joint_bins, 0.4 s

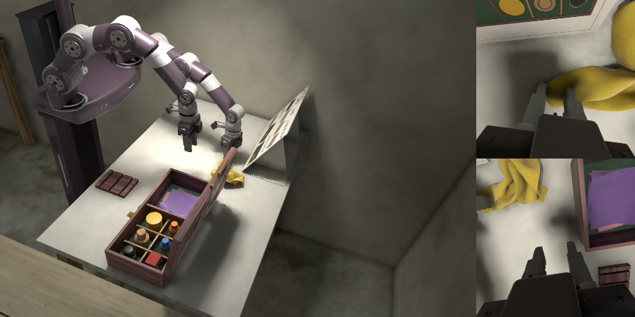R joints -13 32 25 81 -1 37 14, 512 -90 175, 8 0 -100, 1 -100 0, 34. L joints -9 85 3 36 2 55 -7, 614 94 18, 0 -2 -100, -27 -96 2, 29. Torso joints 765. Base. Camera 972 -1059 1060, -20 73 -66, 93 35 11

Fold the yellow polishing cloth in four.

128 131 122 132 128 128 128 93 128 141 105 141 128 126 128 79 127 128 128 128
